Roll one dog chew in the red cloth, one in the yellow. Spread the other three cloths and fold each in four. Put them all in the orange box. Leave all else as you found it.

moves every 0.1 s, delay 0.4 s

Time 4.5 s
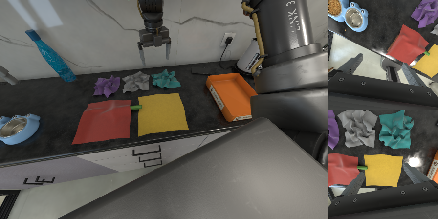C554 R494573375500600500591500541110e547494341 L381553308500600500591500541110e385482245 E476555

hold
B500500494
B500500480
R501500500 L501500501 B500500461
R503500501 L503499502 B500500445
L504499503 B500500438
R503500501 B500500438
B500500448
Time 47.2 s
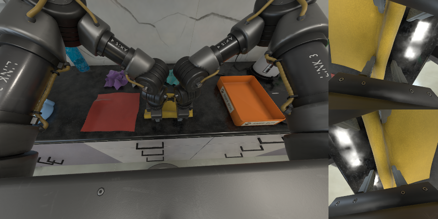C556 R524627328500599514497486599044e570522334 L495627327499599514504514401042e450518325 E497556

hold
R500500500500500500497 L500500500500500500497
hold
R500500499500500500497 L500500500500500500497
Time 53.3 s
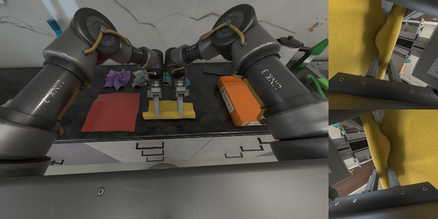C556 R524618325504560420499580560026e552533335 L495618324504560420502420440026e459533327 E497556

hold
hold
hold
hold
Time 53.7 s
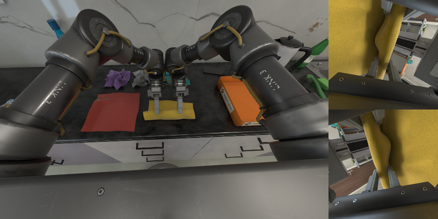C556 R524619326504560420499580560026e551534335 L495619325504561421502421439026e460533327 E497556

R500500500503500500500 L500500500503500500500
R500500501505500500500 L500500501505500500500
R500501503507501500500 L500500503507500500500
R499501504508501500500 L500501503508500501500
R499502504508500500500 L500501504508500501500
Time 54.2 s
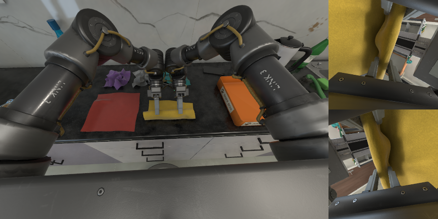C556 R524619326504561421499579561026e552534335 L495619325504562421502421438026e459533327 E497556

R499502504508500500500 L500501504508500500500
R499502505507501500500 L499502505507499500500
R499502507506501500500 L500503505506499500500
R499503508505500500500 L500504507505500500500
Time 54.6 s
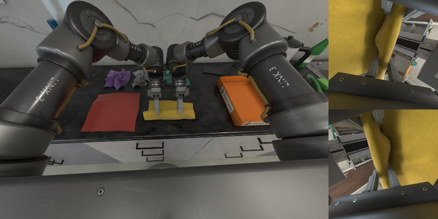C556 R524619327504569427499573569026e558532336 L495619326503569428503428431026e457529327 E497556

R499504508505500500500 L500504508504500500500
R499505507504501500500 L500504507504500500500
R500505506503501500500 L500505505503500500500
R500505504503500500500 L500505503503500500500
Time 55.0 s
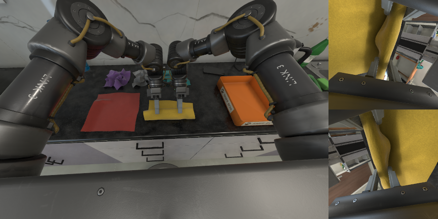C556 R524620329504575433498567575026e560531336 L495620328503575434503434425026e456527327 E497556

R500505503 L500505502e500506501
R500505501502501500500 L500505501e501507501
R500504501 L500505501501500500500e499507502
R500503500
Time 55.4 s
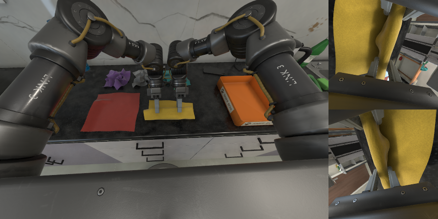C556 R524622332503578437498563578026e561532336 L495622331503578437503437422026e456528326 E497556

hold
R499500500
hold
hold
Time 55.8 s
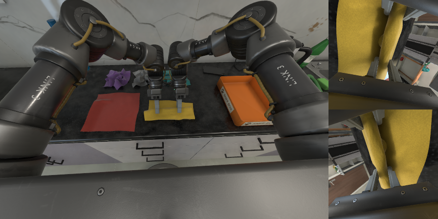C556 R524624332503579438499562579026e561533336 L495624331503579439503439421026e456530327 E497556

R500499497499500500500 L500499497499500500500
R500499495498500500500 L501499494497500500500
R500498493497500499500 L501498492496500500500
R500498492496501499500 L501498492496500500500
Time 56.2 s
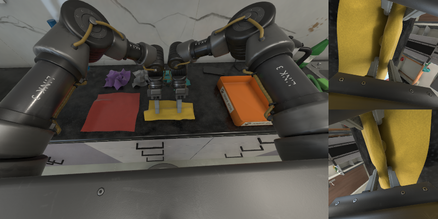C556 R524624332503579438498562579026e561533336 L495624331503579439503439421026e456530327 E497556

R500498491495501499500 L500498491496500500500
R500498491495500500500 L500499490495500500500
R500499491496500500500 L501499490495499500500
R500499491496500500500 L501499490496499500500
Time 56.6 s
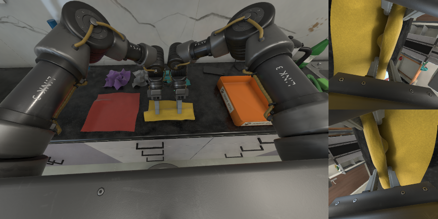C556 R524623330504576436499564576026e561533336 L495623329503576436503436424026e456530327 E497556

R500499490496501499500 L501499490496500500500
R500499490496501499500 L501499490496500500500
R500500490496501500500 L501500490496500500500
R500501490496500500500 L501500489496500500500
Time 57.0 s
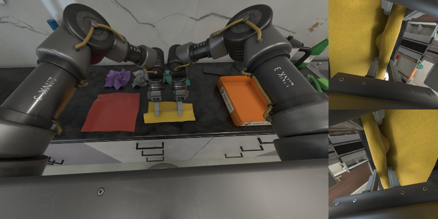C556 R524623326504572431498569572026e561534336 L495623325504572431503431428026e455532327 E497556

R500501490497500500500 L501501489496500500500
R500500490497500499500 L501501490
R500500492497501499500 L500500492497499499500
R500500493 L500500493
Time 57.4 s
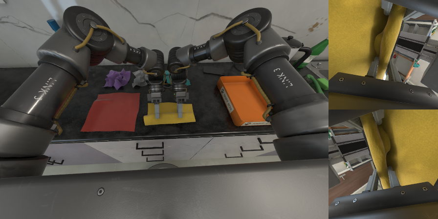C556 R524623323504569427499573569026e562536337 L495623321503569427503427431026e455533328 E497556

L500500496498500500500
hold
hold
hold
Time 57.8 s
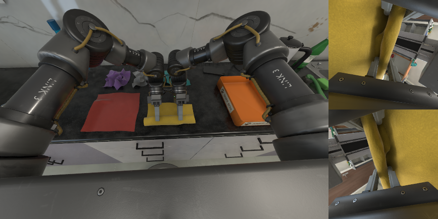C556 R524623319504566425499575566026e562537337 L496623318504566425503425434026e453534328 E497556

hold
R500501499504500500500 L500501499505500500500
R500502498509500500500 L501502498510500500500
R501503497513500500500 L501502496514500501500
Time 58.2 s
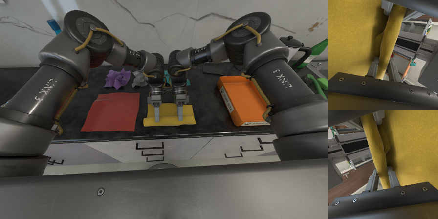C556 R524623319504566425499575566026e563537337 L496623318504565424503424435026e454535328 E497556

R500503496515501501500 L500503496515499501500
R500503497516501501500 L500503496516499501500
R500503498516501501500 L500503497516500500500
R500503498514501500500 L500503497513500501500
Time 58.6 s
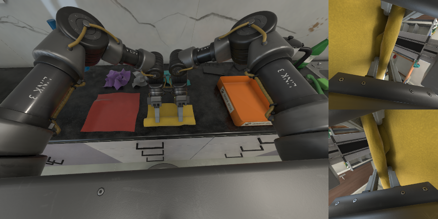C556 R524624318504573432499569573026e568536337 L496624317503573432503432427026e450532328 E497556

R500502498511501500500 L500503498510500501500
R500501499 L500502498506500500500
R500501500502500500500 L500501499
hold
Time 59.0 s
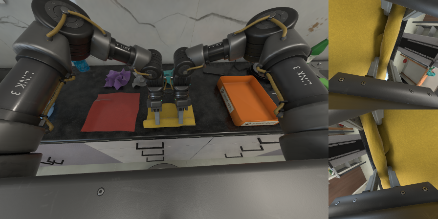C556 R524625317503585448498552585026e575534336 L496625316503586448504448414026e445527328 E497556

hold
R500500500500501500500
hold
hold
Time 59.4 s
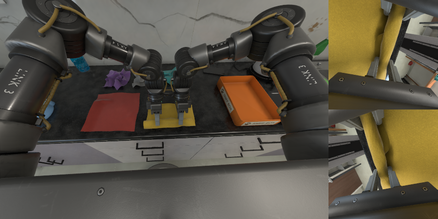C556 R524625317503588453498547588026e576533336 L496625316503588453504453412026e444526328 E497556

hold
R500500500500500500514 L500500500500500501514
R500499501e501496500
R499498501501501501514e502495499 L500499500500500501517
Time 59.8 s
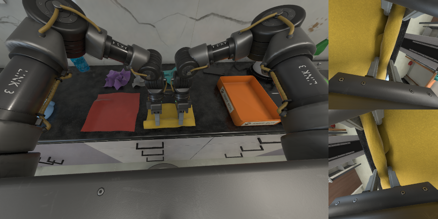C556 R524625317503588453498547588026e577534336 L496625316503588453504453412026e444526328 E497556

R500498502502501500500 L499498502501500500500
R500495503503500500500 L499497504503500500500
R499491505505500500500 L499492506505500500500
R499487505507500501500 L500487506507500500500e499482495
R500484506508500501500 L500484506508500500500
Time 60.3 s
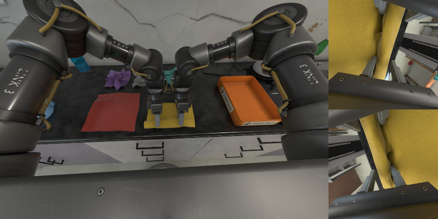C556 R524625317502588453498547588043e577532336 L496625316502588453504453412042e444526328 E497556

R500484507508500500503 L500484506508500501503
R500487507507500500500 L500486507507500501500
R499490506506500500500 L499489506506500500500
R500494503 L499494504504500500500
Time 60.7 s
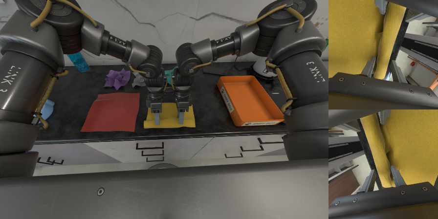C556 R524621319501592460498540592043e579527335 L496621318502592460504460409043e444520326 E497556

R500497501502500500500
hold
hold
hold
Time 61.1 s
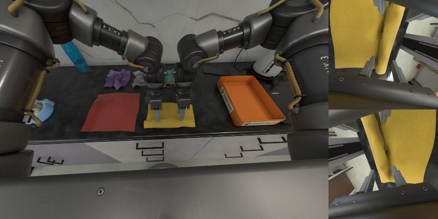C556 R524616321501595469498531595046e579523333 L496616320501595468504468405046e443515324 E497556

L500500499
hold
hold
hold
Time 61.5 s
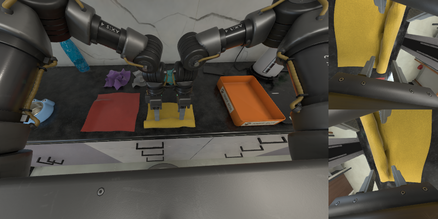C556 R524616321501595470498530595046e579522333 L495616320501595469504469405046e443515324 E497556

R500500497503500500497 L500500498503500500497
R500501495506500501500 L500500496507500500500
R501501493509500501500 L500500493510500500500
R502501492511500501497 L500500492511500500497
R502501491512500500500 L500501491512500500500
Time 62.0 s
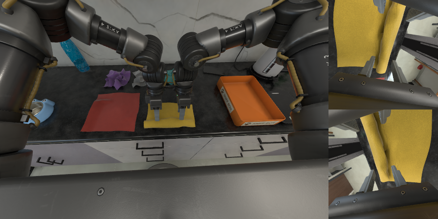C556 R524616321501596470498530595046e579522333 L496616320501595470504470405046e443514324 E497556

R502501491512500500497 L499501492512500501497
R501501492511500500500 L499502492511500501500
R501501492510500500497 L499501492510500501497e511491495
R501502493508500500500 L500502493508500500500e509493496
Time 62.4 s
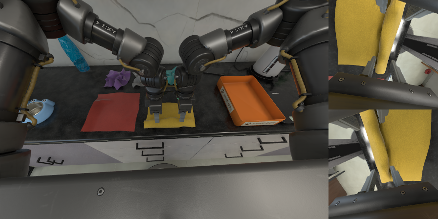C556 R525616318500599484498516599040e580521333 L495616317501599484504484401040e443511323 E497556

R501502495505499500497 L500502495505500500497
R500504497 L500504497
R500505498501500500497 L500505498501500500497
R500507499 L500506499
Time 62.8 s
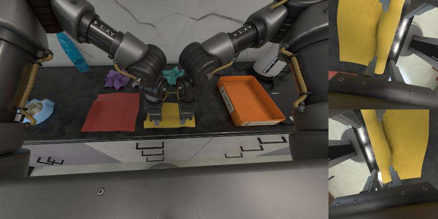C556 R525617315500600498498502600034e577519332 L495617314500600498504498400034e447508321 E497556

R500506499500500500497 L500506499500500500497
R500504499 L500504499
R500501499500500500497 L500502500500500500497
hold
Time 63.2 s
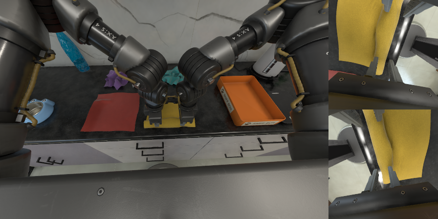C556 R525619314500600500497500600028e575520333 L495618313500600500504500400028e448509321 E497556

R500500500500500500497 L500500500500500500497
hold
R500500500500500500497 L500500500500500500497
hold
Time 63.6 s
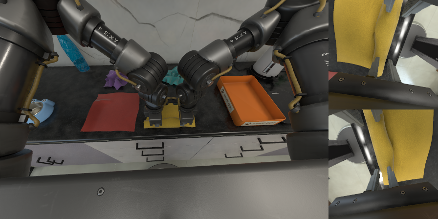C556 R525620314500600500497500600022e575521333 L495620313500600500504500400022e449510322 E497556

R500500500500500500497 L500500500500500500497
R500501500
R500501500500500500497 L500501500500500500497
R500501500 L500502500
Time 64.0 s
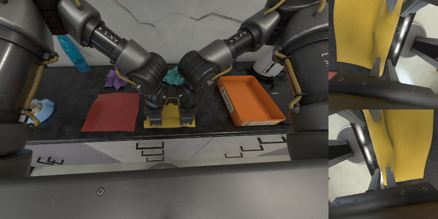C556 R525620314500600500497500600016e575521333 L495620313500600500504500400016e449510322 E497556

R500501500
R500502500 L500502500
hold
R500502500 L500502499
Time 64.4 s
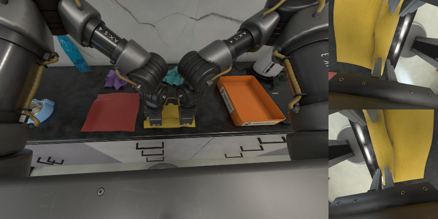C556 R525620314500600500497500600010e575521333 L495620313500600500504500400010e449511322 E497556

L499501499500500500503
hold
L500500500
L500500500500500500497
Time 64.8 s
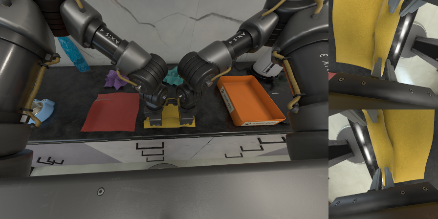C556 R525621314500600500497500600010e575522334 L495621313500600500504500400010e449511322 E497556

hold
hold
hold
hold
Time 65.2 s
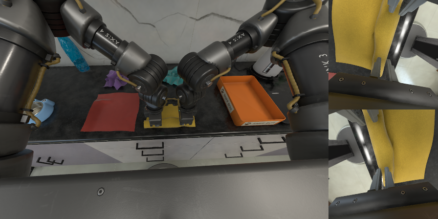C556 R525621314500600500497500600010e575522334 L495621313500600500504500400011e449511322 E497556

R500500499
R500501499 L500501500
R500502500 L500502500500500500503
R500503501 L500503501500500500503
L500503501500500500503
R500502502 L500502502500500500497
R500502503 L500502503
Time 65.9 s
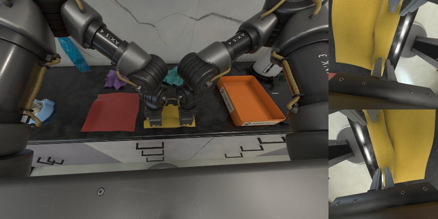C556 R525621314500600500497500600010e575522334 L495621313500600500504500400010e449512322 E497556

R500501504 L500502504
R500501505 L500501505
R500501505 L500501505
R500501505 L500501506
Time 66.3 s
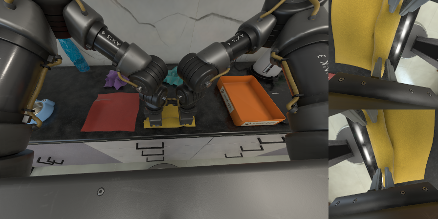C556 R525622315500600500497500600010e575522334 L495622314500600500505500400010e449512323 E497556

R500501506 L500501506500500500503
R500501507500500500497 L499501507500500500503
R500501507 L499501507500500500503
R500501507 L500501507500500500503
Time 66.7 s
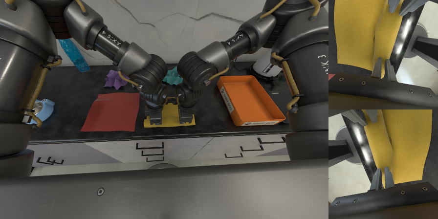C556 R525622317500600500497500600010e576523334 L495622316500600500504500400010e448513323 E497556

R500501506500500500506 L500501506500500500497
R500501506 L500502506
R499501506 L500501507
R499501507 L499501507
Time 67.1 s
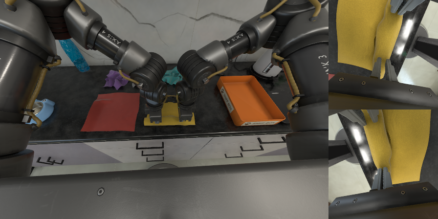C556 R525622319500600500497500600003e577523334 L495622318500600500504500400013e447513323 E497556

R500501507500500500497 L499501507500500500497
R500501506 L499501506
R500501506 L500501506500500500507
R499501506500500501507 L500502506
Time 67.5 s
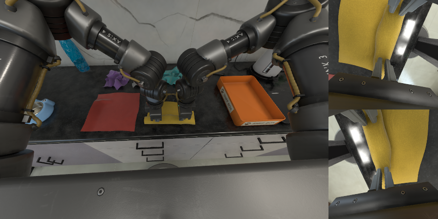C556 R525622321500600500497500600009e577523334 L495622320500600500504500400009e447513324 E497556

R500501507 L500502507
R500501507 L500501507
R500501507 L500501507
R499501506 L499501505
